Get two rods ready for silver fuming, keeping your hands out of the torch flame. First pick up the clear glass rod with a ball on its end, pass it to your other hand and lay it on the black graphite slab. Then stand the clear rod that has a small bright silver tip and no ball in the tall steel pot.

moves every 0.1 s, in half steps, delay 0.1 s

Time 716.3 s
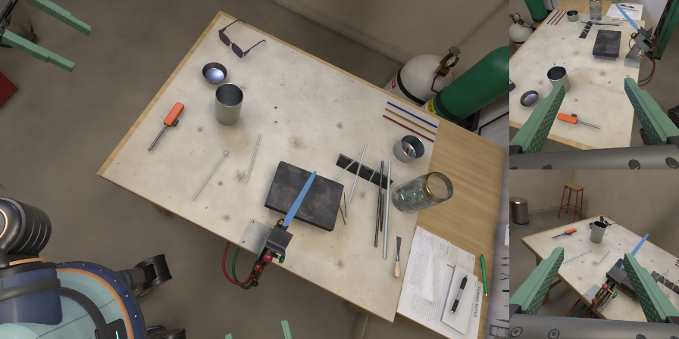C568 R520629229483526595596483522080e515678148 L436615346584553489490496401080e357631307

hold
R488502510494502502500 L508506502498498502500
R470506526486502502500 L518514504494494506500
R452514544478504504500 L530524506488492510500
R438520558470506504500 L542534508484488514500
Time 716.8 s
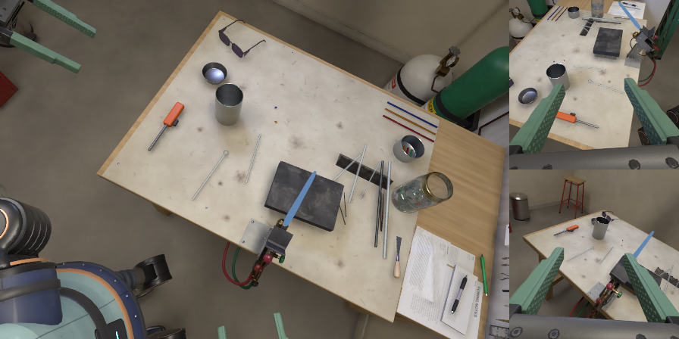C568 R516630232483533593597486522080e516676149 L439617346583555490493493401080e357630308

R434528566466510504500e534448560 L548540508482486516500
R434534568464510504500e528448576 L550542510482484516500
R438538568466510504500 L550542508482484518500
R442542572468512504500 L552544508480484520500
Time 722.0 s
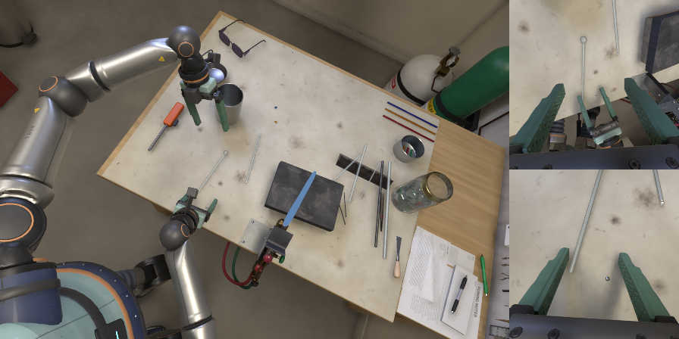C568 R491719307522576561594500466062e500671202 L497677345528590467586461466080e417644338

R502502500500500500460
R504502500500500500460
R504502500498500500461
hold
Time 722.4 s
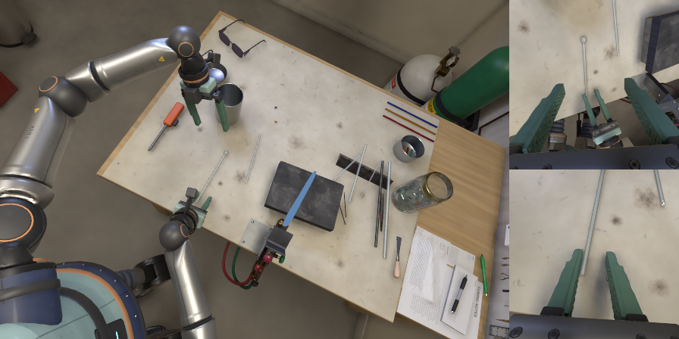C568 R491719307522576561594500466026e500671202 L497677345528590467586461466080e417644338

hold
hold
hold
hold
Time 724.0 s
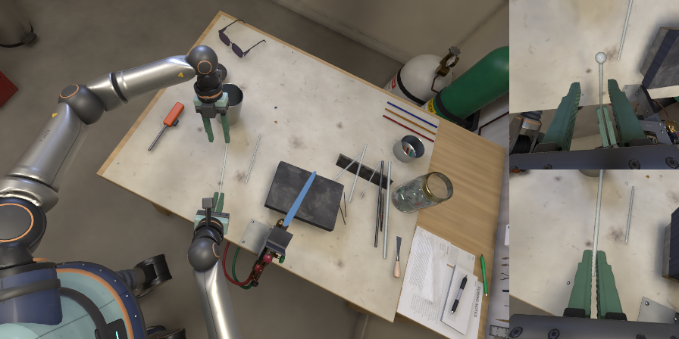C568 R503701304511566574599492492005e515663190 L503686339521590461596473490036e425648336

hold
R500500500
L502502500500500500497
L516516496
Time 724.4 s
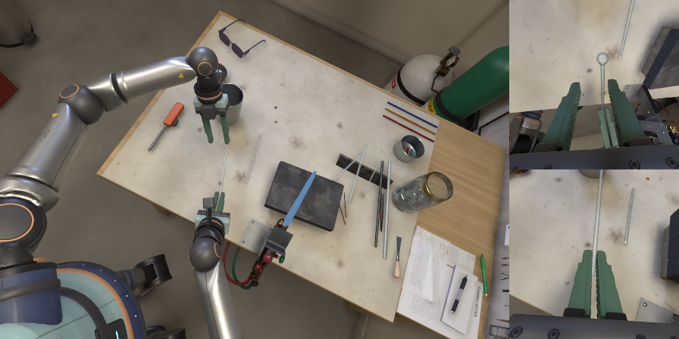C568 R503700304511566574599492493005e516662190 L503687338521590461596473490035e425648336

L530530492500498500493
L528538492
L516534496
L506522498
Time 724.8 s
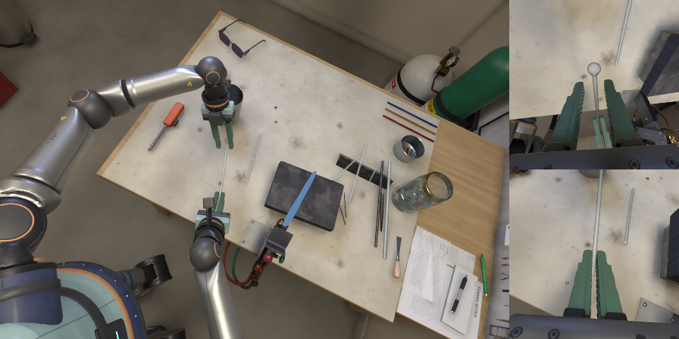C568 R503700304511566574599492493005e516662190 L508693337521590461596473490026e429651335

hold
hold
L500500500500500500474
hold
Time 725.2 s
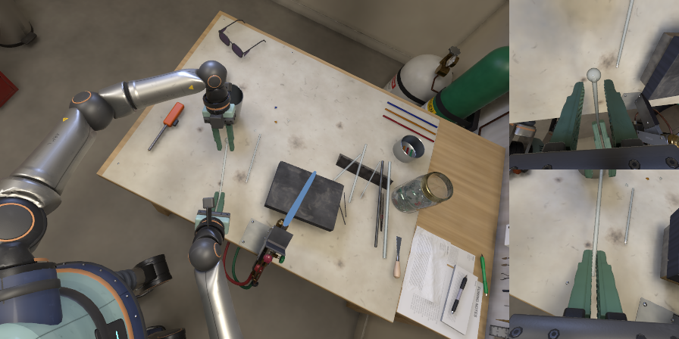C568 R503700304511566574599492493005e516662190 L508695337521590461596473490026e429652335

hold
hold
hold
L502498500500500500500
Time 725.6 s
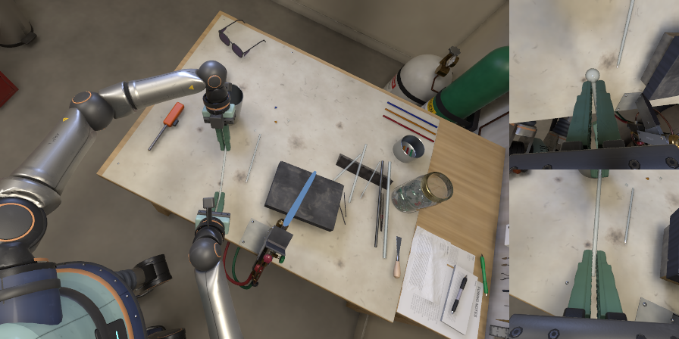C568 R503700303511566574599492493005e516662190 L508695337521590461596473490005e429652335

hold
hold
R498500500500500500521
hold
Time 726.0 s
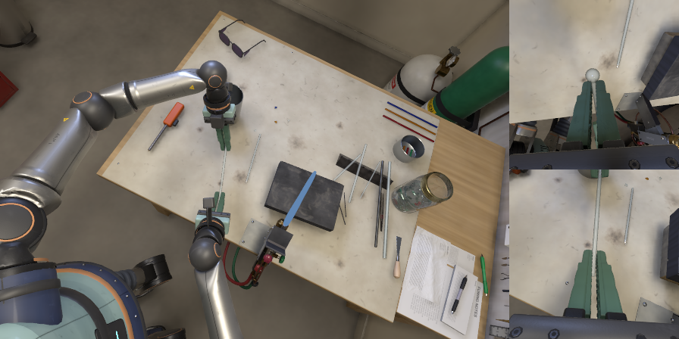C568 R503700304511566574599492492006e516663190 L508695337521590461596474490005e430652335

hold
hold
R500496500500500500509
R494476492 L504500500500498500500
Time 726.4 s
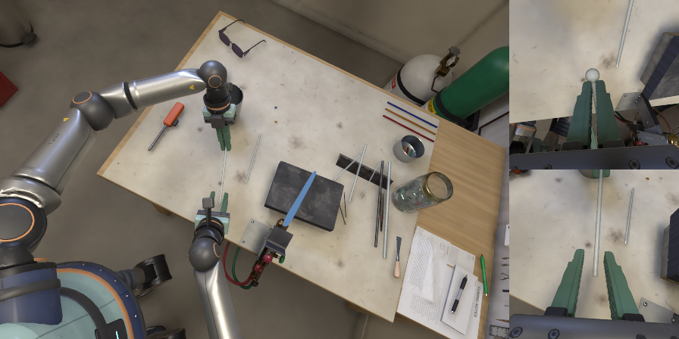C568 R503700304511566574599492492030e516663190 L508695337521590461596473490005e430652335

R486454488500500500509 L512498498498494500500
R472444500 L536490492494484502500
R460446520 L560482488490474502500
R458460530 L576482480490468504500
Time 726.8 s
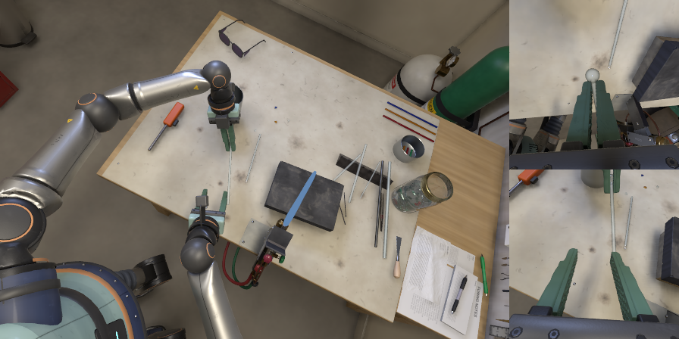C568 R498691303511566575599492492044e517660190 L514693336523589460597474499005e432652334

R468478526 L580484478490466504500
R480488518 L586488476490464504500
R492494510 L586494476492464504500
R496498504 L586500472494464504500
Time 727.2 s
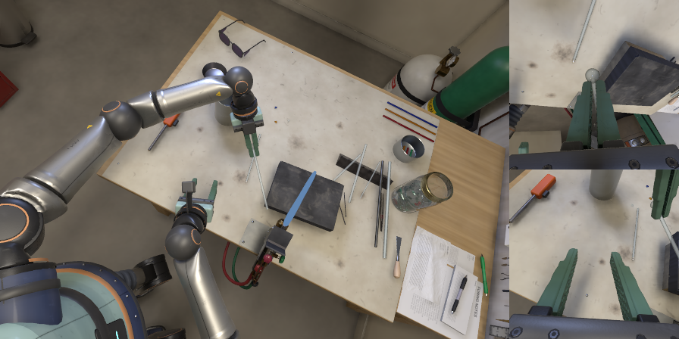C568 R492686308511566574599492492044e513656198 L531690331531586460594478526005e446652330

L588506472494464504500
L586518472494466504500
L586526472494468504500
L564534480498476504500
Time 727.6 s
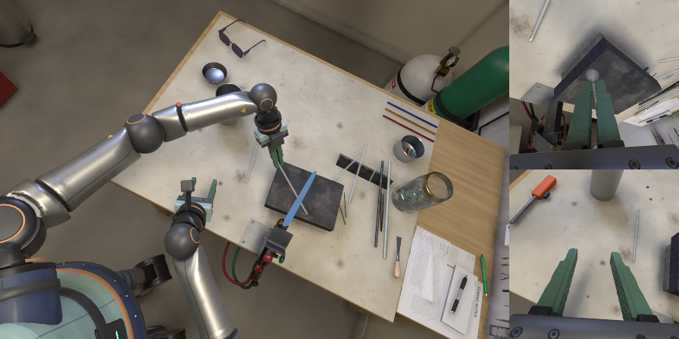C568 R492686308511566574599492492044e513656198 L550693325537586464585484550005e460650322

L536536488500484502500
L516524494
hold
L500500500
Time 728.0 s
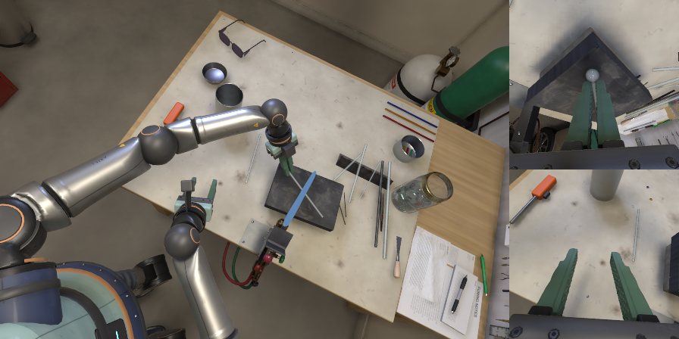C568 R492686308511566574599492492044e513656198 L557699322539586467580486559005e467650316

hold
hold
L500504500
L500508500
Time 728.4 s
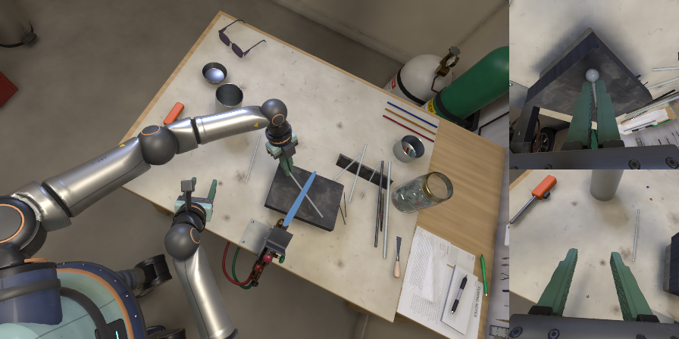C568 R492686308511566574599492492044e513656198 L557699322539586467580486558005e467650316

L500510500498500500500
L500510500
L500510500
L500510500
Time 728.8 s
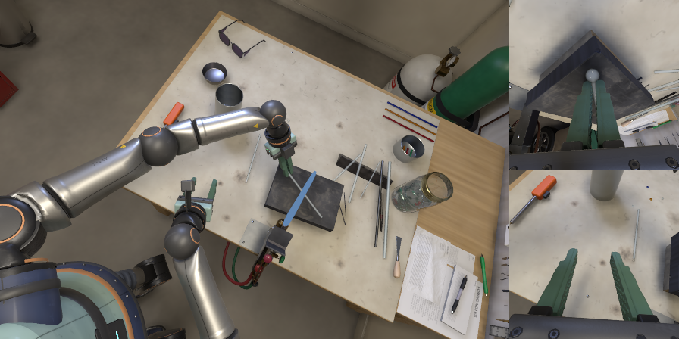C568 R492686308511566574599492492044e513656198 L557701322539586466580486559005e468651315

L500510500
L500512500
L500500500
hold
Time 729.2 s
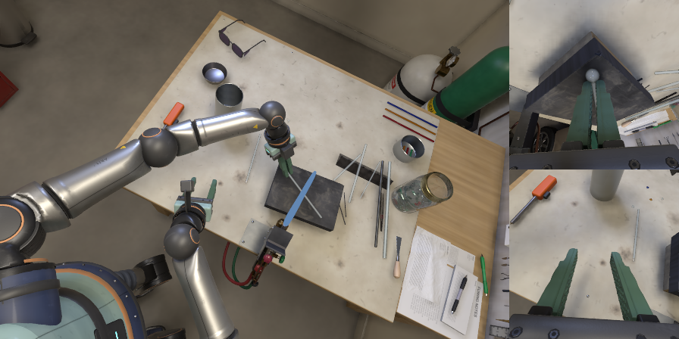C568 R492686308511566574599492492044e513656198 L557702322540585466580486559005e468651315

hold
hold
hold
hold
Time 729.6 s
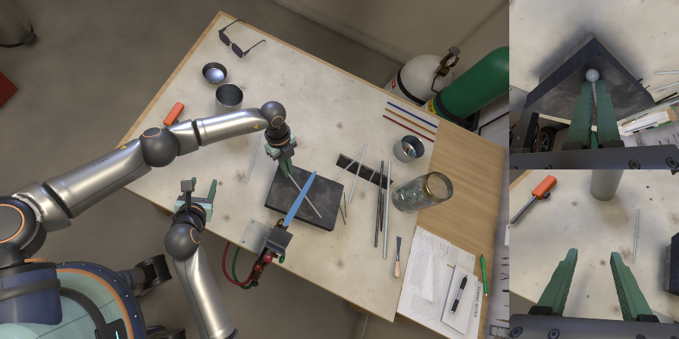C568 R492686308511566574599492492044e513656198 L557702322539586466580486559005e468651315

L500500500500500500515
hold
hold
hold
